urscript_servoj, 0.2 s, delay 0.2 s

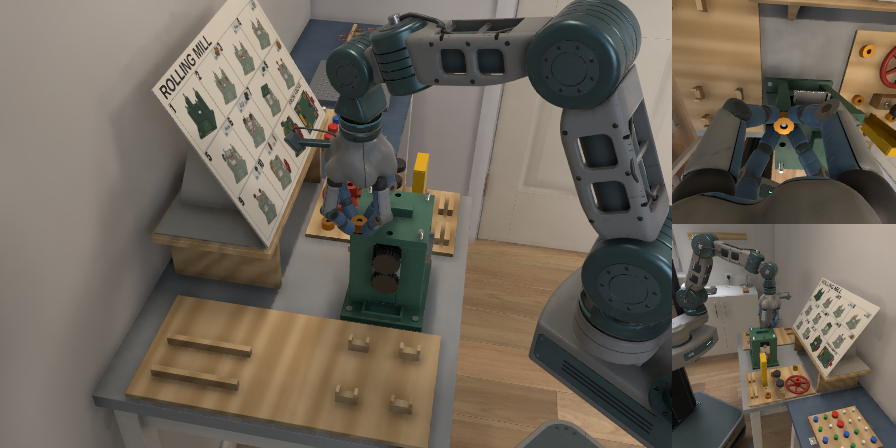R joints -92 75 20 96 3 65 108, 432 276 174, 0 -2 -100, -6 -100 2, 21, tips 0 -20 157, 20 0 157, 0 20 157, -20 0 157. Torso joints 591. Base. Camera -187 835 849, 60 -49 -63, -63 -77 0
servoj([-1.6137, 1.3112, 0.3498, 1.6683, 0.0448, 1.1332, 1.8905])
rq_move(222)
set_thumb([0.000, -0.020, 0.157])
set_index([0.020, 0.000, 0.157])
set_middle([0.000, 0.020, 0.157])
set_ring([-0.020, 0.000, 0.157])
set_torso([0.591])
set_base([0.000, 0.000, 0.0000])

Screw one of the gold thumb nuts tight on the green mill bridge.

servoj([-1.6644, 1.3820, 0.3920, 1.6120, 0.0078, 1.1590, 2.8123])
rq_move(221)
set_thumb([0.000, -0.021, 0.157])
set_index([0.021, 0.000, 0.157])
set_middle([0.000, 0.021, 0.158])
set_ring([-0.021, 0.000, 0.157])
set_base([0.000, 0.000, 0.0003])
